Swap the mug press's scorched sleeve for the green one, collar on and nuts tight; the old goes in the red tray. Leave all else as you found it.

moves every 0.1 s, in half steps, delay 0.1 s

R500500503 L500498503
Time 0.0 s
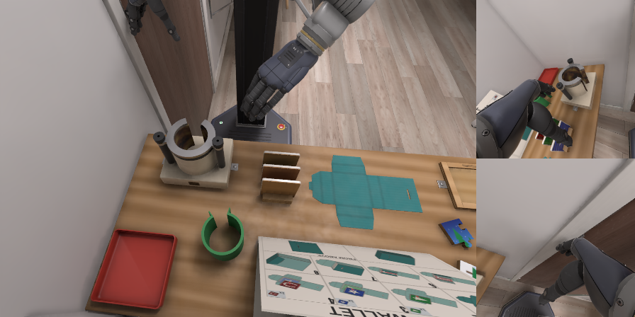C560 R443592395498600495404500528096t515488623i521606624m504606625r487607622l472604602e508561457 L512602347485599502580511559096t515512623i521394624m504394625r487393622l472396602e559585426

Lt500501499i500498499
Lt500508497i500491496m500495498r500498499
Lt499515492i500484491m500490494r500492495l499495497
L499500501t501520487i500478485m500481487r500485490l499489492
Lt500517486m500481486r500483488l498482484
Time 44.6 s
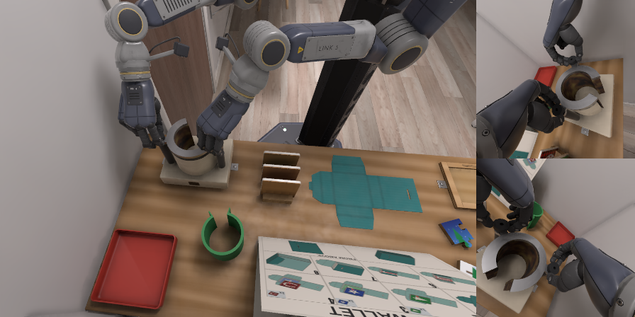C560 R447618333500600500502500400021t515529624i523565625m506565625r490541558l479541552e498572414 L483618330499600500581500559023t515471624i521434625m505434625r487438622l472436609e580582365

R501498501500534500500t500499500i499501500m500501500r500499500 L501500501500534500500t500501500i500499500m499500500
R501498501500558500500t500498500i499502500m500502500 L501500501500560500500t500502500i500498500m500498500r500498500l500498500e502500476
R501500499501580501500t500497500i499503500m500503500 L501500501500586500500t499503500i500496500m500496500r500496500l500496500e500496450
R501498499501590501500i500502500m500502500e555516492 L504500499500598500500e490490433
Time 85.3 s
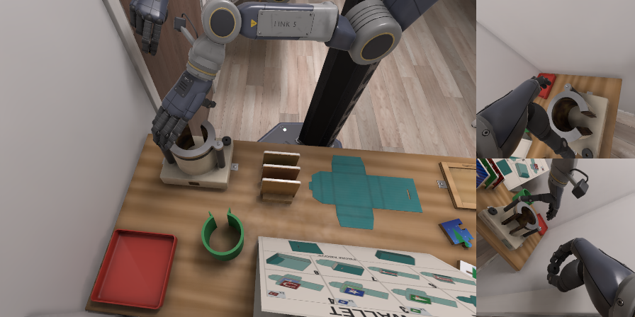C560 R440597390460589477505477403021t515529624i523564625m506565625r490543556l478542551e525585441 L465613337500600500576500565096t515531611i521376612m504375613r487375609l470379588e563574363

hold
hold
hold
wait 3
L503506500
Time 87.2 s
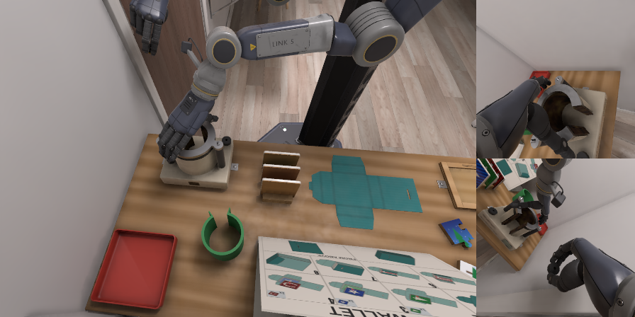C560 R440597390460589477505477403021t515529624i523564625m506565625r490543556l478542551e525585441 L465625337500600500577500564096t515531611i521376612m504375613r487375609l470379588e564575363

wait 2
Lt500495503i500504504m500505504r500505504l501505505
hold
Li500505504m500505504r500505504
Li500507505m500505504r500505504l501504504
Li500507505m500505504r500505504l500504504
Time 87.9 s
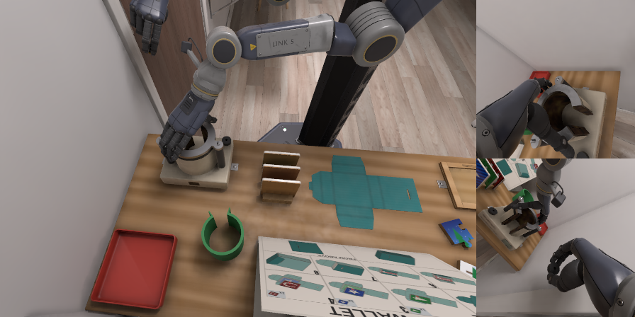C560 R440597390460589477505477403021t515529624i523564625m506565625r490543556l478542551e525585441 L465625337500600500577500564096t515527614i521380616m504380617r487380614l471384593e564575363

Lt500502499i500507504m500505503r500506504l500505504
Lt500505497i500503501m500506503r500506504l500505504
Lm500506503r500506503l500506504
Lm500505503r500506503l500508505
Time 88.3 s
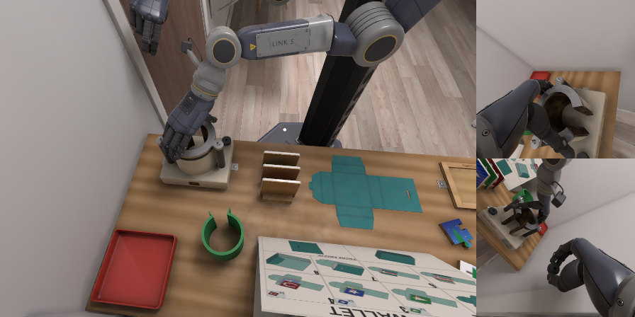C560 R440598390460589477505477403021t515529624i523564625m506565625r490543556l478542551e525585441 L465625337500600500577500564096t515530612i521386619m504387622r487388619l472392600e564575363

Lt499500500i500502501m500500499l500502502
Lt500494503i499505502m500501499
Lt500488507i499509504m500503500r500503501
Lt501484508i499512504m500506501r500504501
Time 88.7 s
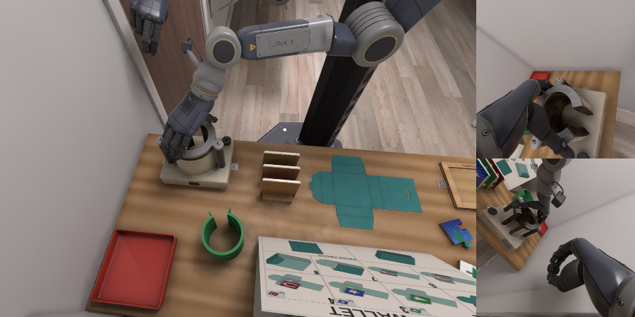C560 R440597390460589477505477403021t515529624i523564625m506565625r490543556l478542551e525585441 L465625337500600500577500564096t515527614i521387620m504388622r487391621l472396602e564575363

Lt501487506
Lt500485505i499515505m500509503l500502501
hold
Lm500510503r501504501
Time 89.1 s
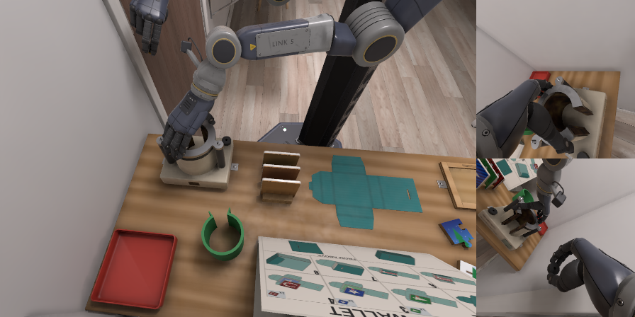C560 R440597390460589477505477403021t515529624i523564625m506565625r490543556l478542551e525585441 L465624337500600500577500564096t516520619i521387620m504388623r487391621l473399604e564575363

Lt499489503i499517506
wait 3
L503498500
L503494500t498489503i499518506m501510502
L503488500
L504482502
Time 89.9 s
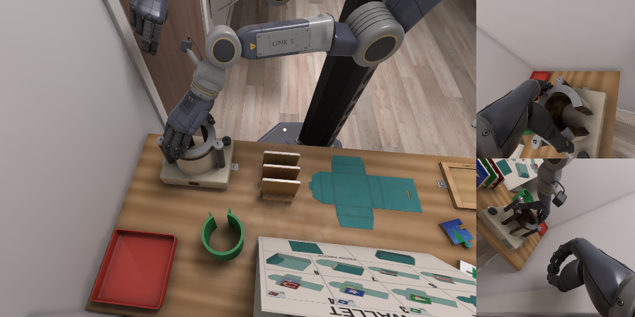C560 R440598390460589477505477403021t515529624i523564625m506565625r490543556l478542551e525585441 L465624337500600500577500564096t516520619i522387621m504389623r487392621l473400605e564575363

L504476502
L504472502t497490502i498518505r502505501
L504464502
R504500496500502500500 L507460499499502501500
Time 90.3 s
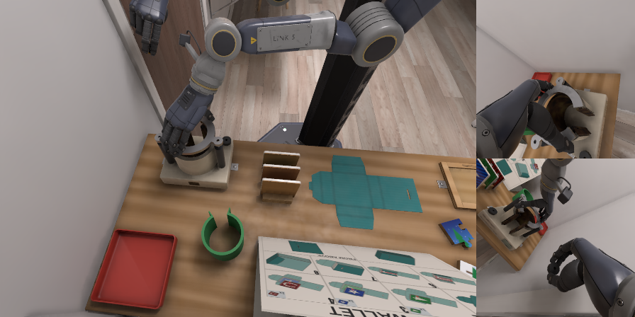C560 R440597390460589477505477403021t515529624i523564625m506565625r490543556l478542551e525585441 L465620337500600500577500564096t516520619i522387621m504389623r487392621l473400605e564575363

R508506479502512493500 L521458494497508503500
R513514455503524483500 L536460486494514503500
R517522433504534477500 L553466475490522504500i497515504m501508501r501508502
R517528419505542473500 L571474467487528504500
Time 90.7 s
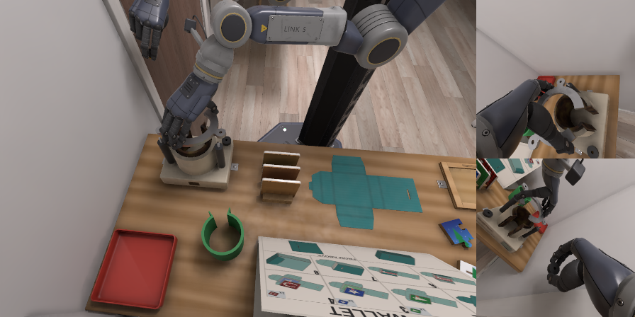C560 R441600385464592482494478403021t515529624i523564625m506565625r490543556l478542551e525585441 L469611336499600497580502560096t516521618i522389621m504390624r487393621l473400604e568577363

R519530412505546470500 L583480463486534505500
R519532412505548468500 L591480462484538507500
R517534416505548470500 L592482461483538505500
R517540424504544475500 L592482461481538506500
